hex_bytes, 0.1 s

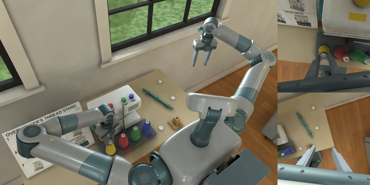R 401 802 1027, 0 100 0, 99 0 16, 64. L -140 1053 619, 0 100 0, 66 0 75, 30. Base. Camera 1204, 2 72 69, 100 -3 0

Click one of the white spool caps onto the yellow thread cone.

8008008008008008007FB800800800800800800FFF800800800
